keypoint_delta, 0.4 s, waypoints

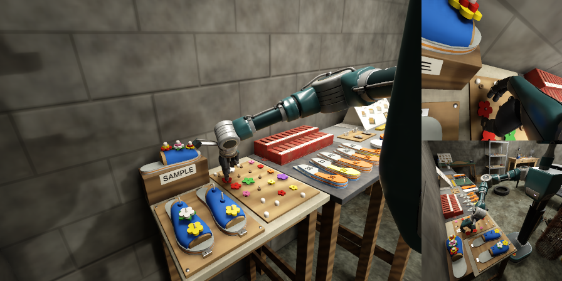R 24 375 683, 1 100 0, 6 0 100, 41, tips 14 19 124, 24 75 125, 6 75 125, -10 40 66, -21 39 60. Base. Camera 419, -3 32 95, 99 10 0

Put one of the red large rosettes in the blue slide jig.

R499516501500501500500500500t500500500m500500500r500500500l500500500 B500500500
